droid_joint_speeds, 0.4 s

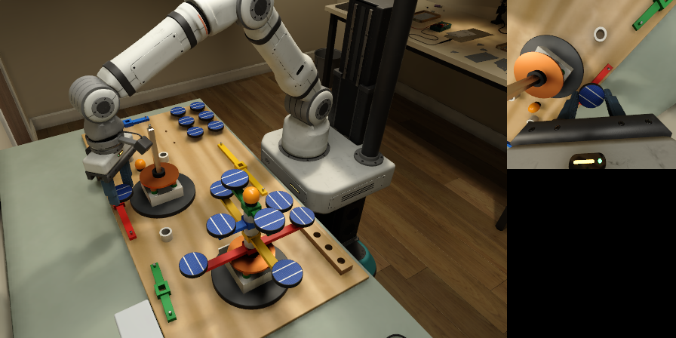R joints -11 31 81 0 68 56, 645 111 949, 0 -1 -100, 71 70 -1, 47. Torso joints 384. Camera 708 792 1508, -39 -67 -63, -87 50 0

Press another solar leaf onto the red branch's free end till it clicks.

[-0.11, 0.07, 0.10, 0.00, -0.17, 0.11, 0.65, 0.000]
